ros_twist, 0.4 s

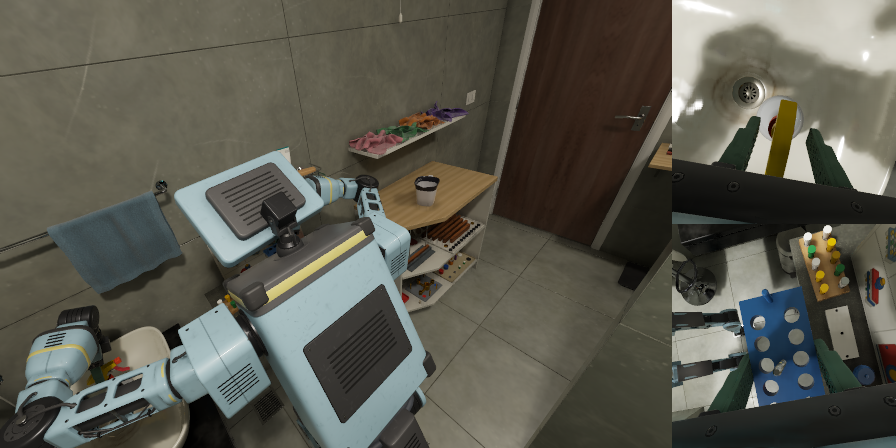R 405 -94 222, 0 41 -91, 100 0 0, 64. L 469 563 98, -2 27 -96, 100 1 -2, 52. Base. Camera -403 232 864, 67 -49 -56, -65 -75 -12

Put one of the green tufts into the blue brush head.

right_twist: {linear: {x: 0.000, y: 0.000, z: 0.000}, angular: {x: 0.00, y: 0.00, z: 0.00}}
right_gripper: {position: 0.054}
left_twist: {linear: {x: 0.006, y: -0.076, z: 0.113}, angular: {x: -0.02, y: 0.02, z: -0.24}}
left_gripper: {position: 0.085}
cmd_vel: {linear: {x: 0.000, y: 0.000}, angular: {z: 0.000}}
